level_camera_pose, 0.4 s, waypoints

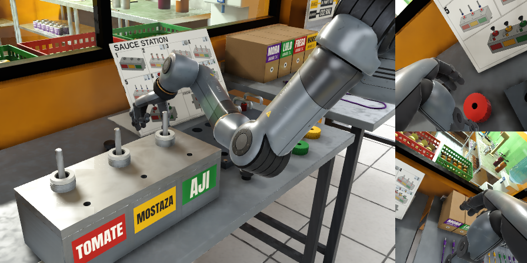R 348 76 1351, 0 100 -1, -49 1 87, 96, tips 17 -13 122, 29 106 123, 6 107 125, -18 107 121. L -116 479 1026, 1 100 0, 84 -1 -54, 70, tips 16 -3 123, 27 -90 125, 6 -90 124, -13 -40 67. Base. Camera 543, 1 43 90, 100 -3 0
R587519588500600499451501587096t500500500i500500500m500500500r500500500 L471620506501600500584499446070t500500500i500500500m500500500r500500500 B500500500

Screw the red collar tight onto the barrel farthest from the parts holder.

L471632507499600500585500447070r500501499
